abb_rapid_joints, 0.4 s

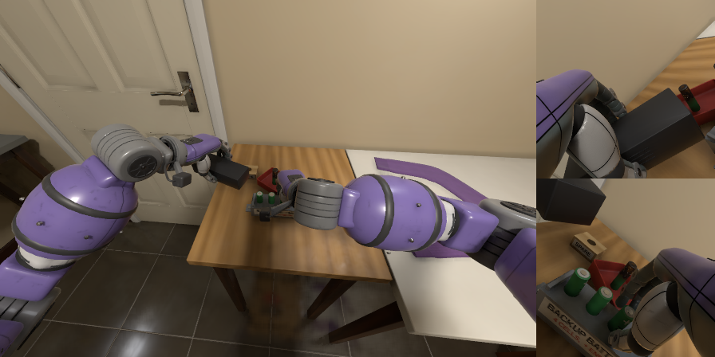R joints 90 39 -78 128 17 -86 78, 504 -58 64, 23 2 -97, 97 8 23, 28, tips 15 25 125, 23 68 126, 6 68 125, -10 42 59. L joints 65 38 -28 122 41 -71 19, 553 111 138, 29 -16 -94, -83 46 -33, 51, tips 14 -12 124, 21 -77 126, 4 -78 125, -13 -79 121. Torso joints 368. Camera 186 -3 451, 72 -2 -70, -3 -100 0
T_ROB_R: MoveAbsJ [90.0,39.4,-78.1,127.6,16.8,-86.4,77.6], vmax, fine, tool0;
T_ROB_R: g_MoveTo 27.6;
T_ROB_R: Set_thumb [14.6,25.4,124.7];
T_ROB_R: Set_index [23.4,68.1,125.9];
T_ROB_R: Set_middle [6.1,67.8,125.1];
T_ROB_R: Set_ring [-9.9,41.9,58.8];
T_ROB_L: MoveAbsJ [65.3,38.4,-27.6,121.9,41.3,-71.2,18.6], vmax, fine, tool0;
T_ROB_L: g_MoveTo 50.8;
T_ROB_L: Set_thumb [14.4,-11.9,124.3];
T_ROB_L: Set_index [20.5,-77.5,125.9];
T_ROB_L: Set_middle [4.0,-78.0,125.1];
T_ROB_L: Set_ring [-12.7,-79.2,121.2];
Set_torso [368.2];

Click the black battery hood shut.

T_ROB_R: MoveAbsJ [94.2,39.1,-73.6,130.3,23.6,-91.4,75.1], vmax, fine, tool0;
T_ROB_R: g_MoveTo 35.2;
T_ROB_R: Set_thumb [15.4,21.6,124.7];
T_ROB_R: Set_index [23.5,72.1,125.9];
T_ROB_R: Set_middle [6.1,71.7,125.1];
T_ROB_R: Set_ring [-9.9,39.9,64.9];
T_ROB_L: g_MoveTo 35.7;
T_ROB_L: Set_thumb [15.3,-43.9,117.3];
T_ROB_L: Set_index [20.2,-61.4,123.4];
T_ROB_L: Set_middle [4.2,-68.4,122.3];
T_ROB_L: Set_ring [-12.1,-74.7,121.1];
